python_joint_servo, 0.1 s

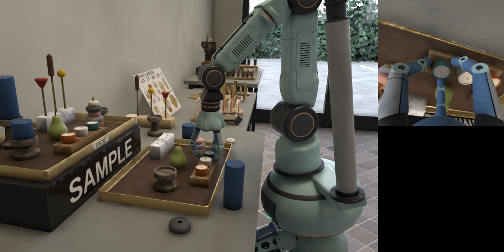R joints -5 -15 140 -2 43 -50, 245 23 51, -1 0 -100, 55 84 0, 45, tips 0 -30 147, 27 16 147, -27 15 146. Torso joints 110. Base. Camera 391 941 428, -8 -95 -29, -100 8 1
arm.servo_j([-0.093, -0.265, 2.448, -0.027, 0.752, -0.880])
arm.gripper.move(0.045)
arm.move_thumb(0.000, -0.030, 0.147)
arm.move_index(0.027, 0.016, 0.147)
arm.move_middle(-0.027, 0.015, 0.146)
torso.move(0.110)
base.move(0.000, 0.000, 0.000)

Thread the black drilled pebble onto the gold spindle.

arm.servo_j([-0.094, -0.270, 2.445, -0.027, 0.759, -0.880])
arm.gripper.move(0.053)
arm.move_thumb(0.000, -0.036, 0.147)
arm.move_index(0.032, 0.019, 0.147)
arm.move_middle(-0.032, 0.018, 0.147)
